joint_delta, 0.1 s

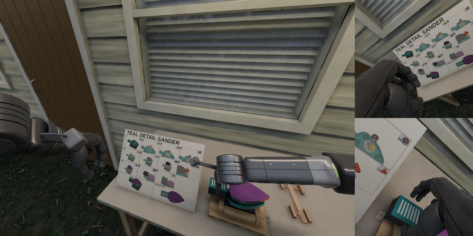R joints 96 42 -104 120 48 -86 104, 469 -168 136, 3 -1 -100, 93 -35 3, 58, tips 15 10 124, 24 83 125, 6 84 125, -10 40 65, -22 40 59. L joints 115 68 -82 133 85 -84 56, 372 222 323, 0 0 -100, -98 18 0, 19, tips 15 -30 124, 24 -63 125, 7 -64 125, -10 -41 66, -21 -39 60. Torso joints 296. Base. Camera 104 0 616, 89 -1 -46, -1 -100 0

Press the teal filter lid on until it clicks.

R507496505531510474522500t499500500i500500500m500500500r500500501l500500500 L500500500500500500500501t500500500i500499501m500500500r500500500l501500500 B500500500
